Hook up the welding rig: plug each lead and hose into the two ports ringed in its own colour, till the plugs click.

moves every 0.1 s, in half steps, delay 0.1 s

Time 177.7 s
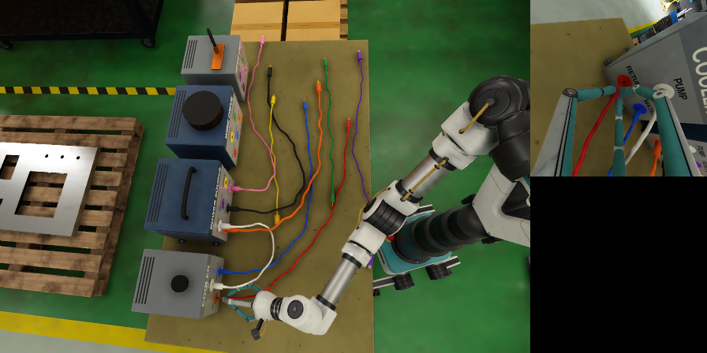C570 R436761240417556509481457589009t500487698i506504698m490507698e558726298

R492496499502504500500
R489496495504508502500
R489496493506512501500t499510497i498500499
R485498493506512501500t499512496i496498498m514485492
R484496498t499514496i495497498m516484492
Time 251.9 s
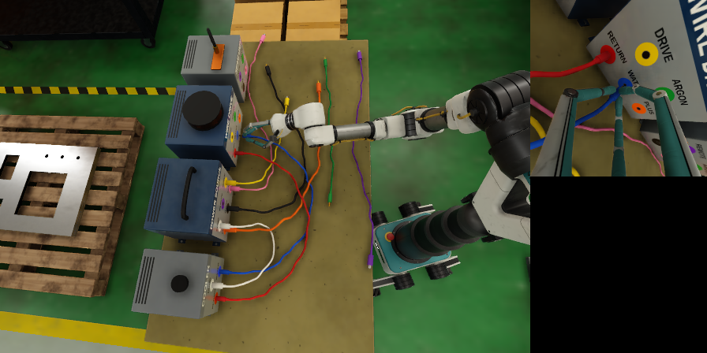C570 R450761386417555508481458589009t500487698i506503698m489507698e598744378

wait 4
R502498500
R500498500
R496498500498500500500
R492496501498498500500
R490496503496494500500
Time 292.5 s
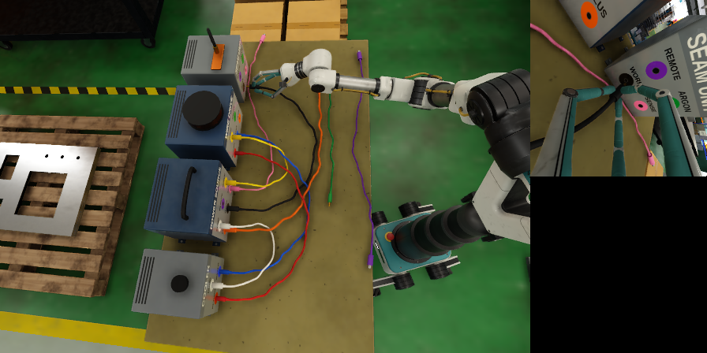C570 R458761441415551512485456588014t500486699i510505697m487508699e606732400

R495496494
R489496493
R487496493498498500500
R485496495
R488496499498496500500
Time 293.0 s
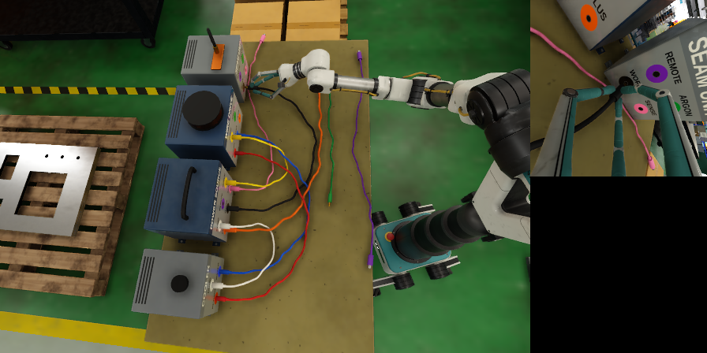C570 R456761440415551510484456589014t500486699i510505697m487508699e604732400

R488496503496492498500
R491494507494488497500t499510497i497498499
R489492507492488497500
R488494505t499510497i497497499m514489494
R486494501t499512496i494496498m515488493
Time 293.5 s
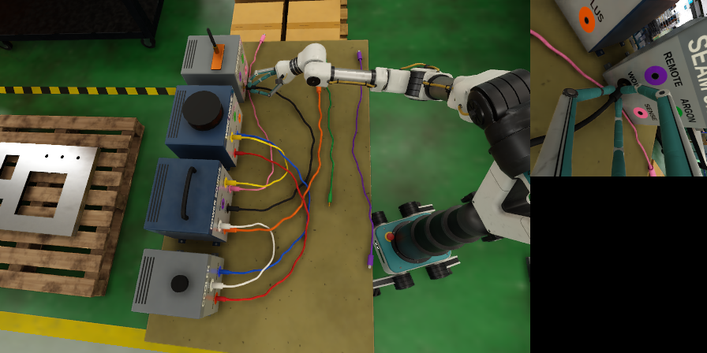C570 R454761441415553503478460589014t500486699i510505697m487507699e602726407

R488496499t499514495i492495497m517487492
Rt499514495m518486492
Rt499514495m518487492
Rt499514495m517488492
hold
hold
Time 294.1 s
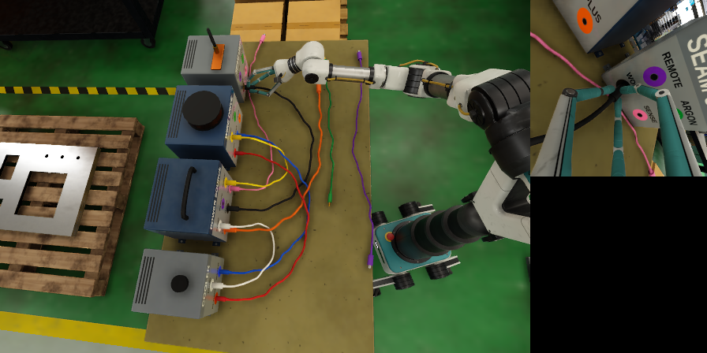C570 R453761441415553502477461589013t500485699i509504697m486507698e601725407

R500496496t499521492i484491493m526483488
R502496496t499517494i486492495m521486491
R504498498t500506498i495497498m507495497
R504498498t500499500i501500500m499500500
Rt500498500i502501500m499500500
Rt500498500i503501500m499500500
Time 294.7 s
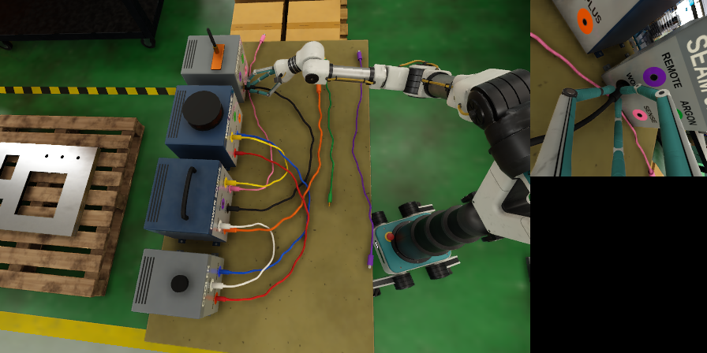C570 R453761441415553502477461589016t500484699i509505697m485508698e601726407

Rt500498500i503501500m498501500
Rt500497500i503502500m497502500
Ri502501500
Rt500498500i503502501m500501500
Ri504503501m500501500
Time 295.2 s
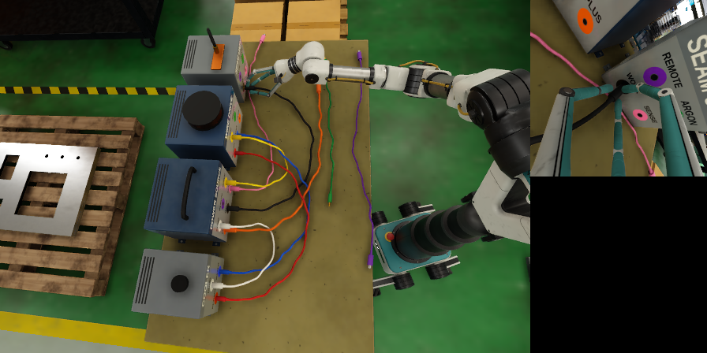C570 R453761441415553502477461589024t500480699i513507697m482509698e602726407

Rt500499501i505503502m500501501
R504498498500500504500t500499501i504503502m499501501
R504502500501500510500
R504508500502500520500t500499500
R504512504503500530500t500504500i498499500m502499500
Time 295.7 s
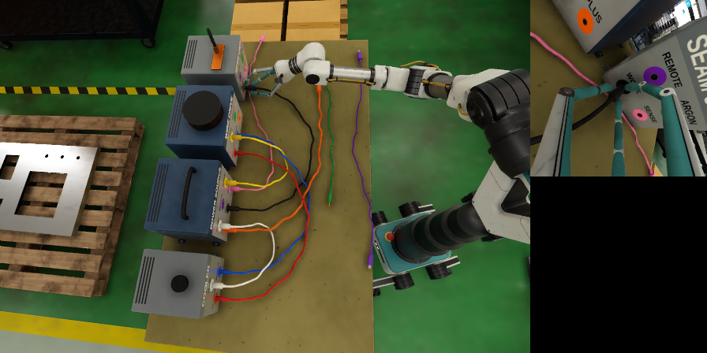C570 R453762441413549502479459589030t500479700i519510700m481511699e603727406

R504510504503500528500t500506500i496498500m504498500
R506506503504502520500i496498500m504498500
Rt500506500i496498500m504498500
Rt500501499i496498500m504498500
R500496498500500502500i496498500m504498500
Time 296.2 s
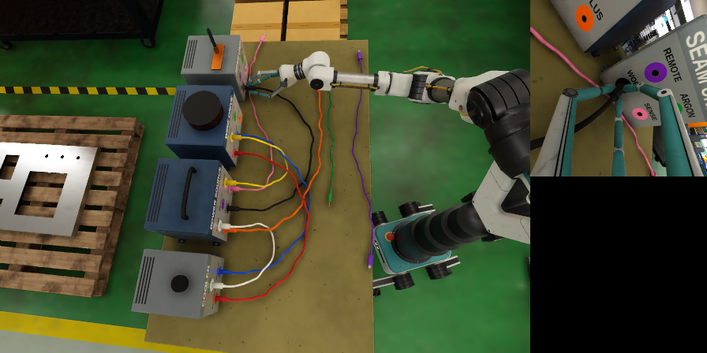C570 R453763442408538504485455588019t500483700i514508700m487507699e606729403

Rt500508497i494496497m505497498
R498494498t500518494i484491493m515491493
R496492498i484491493
R492492499t500519494i482488492m516490493
R488492499t500520493i480486491m518488491
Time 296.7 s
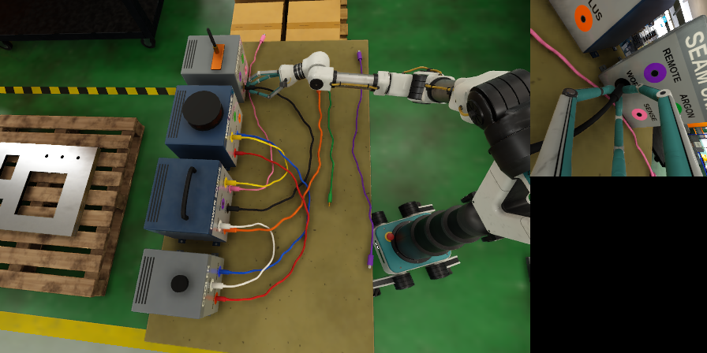C570 R453763442407538503485455588014t500485699i511508698m490506698e605729403

R482492500t500523492i477485490m521486490
R478492500t500525491i475483488m524485488
R476494502t500526490i474482487m525485488
R478494502
R482494500
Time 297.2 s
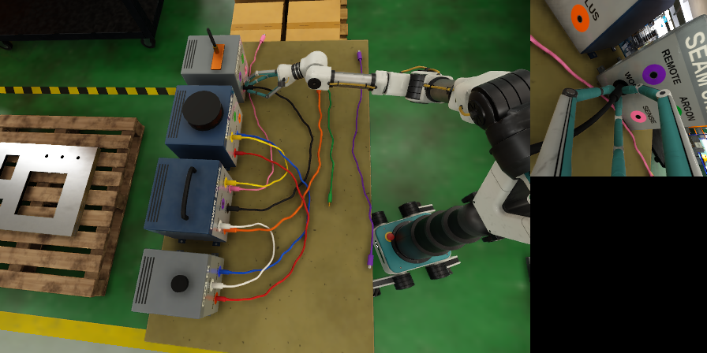C570 R451762442407538503485455588013t500485699i510507698m490505697e603729404

Ri473484487m526486487
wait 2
R486494499
R490494501
R496494500
R500494500t500520493i479487491m520489491
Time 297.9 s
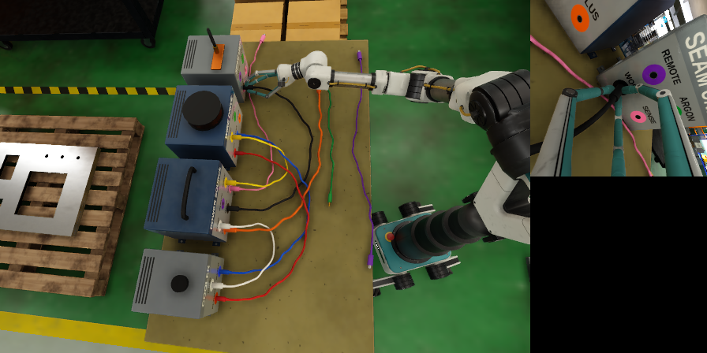C570 R451762442407538503485455588013t500485699i510507698m490505697e603728404

R502492500t500507498i493496498m507496498
R504488500t500499500i500500499m499500500
R510478499t500499500i501501500
R518468498t500499500i502501500m499501500
R532458499500506500500t500500499i503502500m499501499
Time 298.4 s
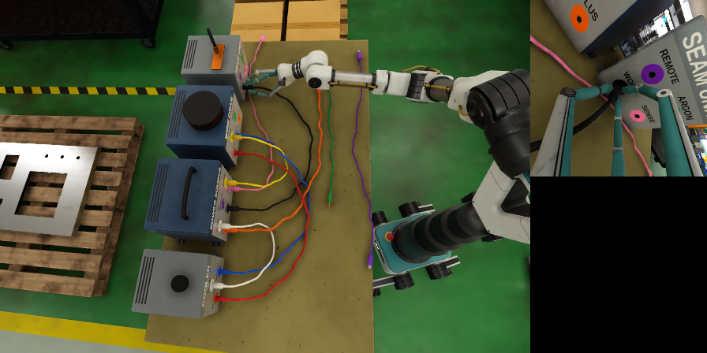C570 R452761442407538503485455588018t500480700i511508698m488506698e605729404

R546456501500512498500t500497499i506503500m495504500
R565466508499522494500t500497499i506503501m493505501
R576476513499532492500i505502501
R584486520499540490500i503501501m496502501
R589490523499544490500t500500501i502501501m498501501
